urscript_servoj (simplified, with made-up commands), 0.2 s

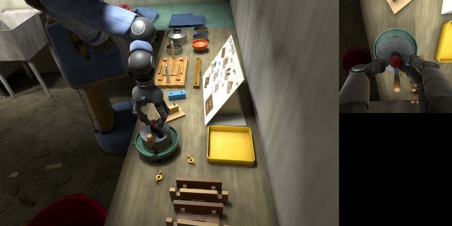R joints 20 137 -50 92 -66 43 96, 263 -961 169, 0 0 -100, 91 -41 0, 22, tips 0 -24 176, 15 21 178, -15 20 177. Torso joints 443. Base. Camera 257 -1622 796, 8 74 -67, 98 -19 -9
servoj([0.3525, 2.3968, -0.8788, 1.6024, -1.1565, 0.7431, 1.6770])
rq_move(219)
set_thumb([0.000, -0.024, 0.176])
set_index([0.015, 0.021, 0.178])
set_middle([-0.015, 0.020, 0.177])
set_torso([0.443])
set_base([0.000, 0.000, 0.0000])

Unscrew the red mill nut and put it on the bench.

servoj([0.2983, 2.4330, -0.9166, 1.6139, -1.0523, 0.7863, 1.2739])
rq_move(244)
set_thumb([0.000, -0.015, 0.173])
set_index([0.015, 0.014, 0.176])
set_middle([-0.015, 0.015, 0.175])
set_torso([0.445])
set_base([0.000, 0.000, 0.0003])
